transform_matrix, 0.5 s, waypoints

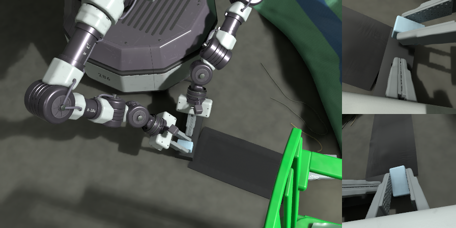R 364 -363 65, 73 16 -67, 21 -98 0, 29. L 344 -317 36, 14 -67 -73, -98 -21 0, 0. Camera 585 -923 1411, -21 42 -88, 90 44 -1
right matrix: 0.652 0.211 0.729 0.364 0.140 -0.978 0.158 -0.363 0.745 -0.001 -0.667 0.065; gripper: 0.029
left matrix: 0.157 -0.977 0.145 0.344 -0.713 -0.214 -0.668 -0.317 0.684 0.002 -0.730 0.036; gripper: 0.000

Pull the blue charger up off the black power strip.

right matrix: 0.652 0.210 0.728 0.364 0.140 -0.978 0.157 -0.363 0.745 -0.001 -0.667 0.088; gripper: 0.000
left matrix: 0.161 -0.977 0.141 0.344 -0.724 -0.214 -0.656 -0.315 0.671 0.003 -0.741 0.021
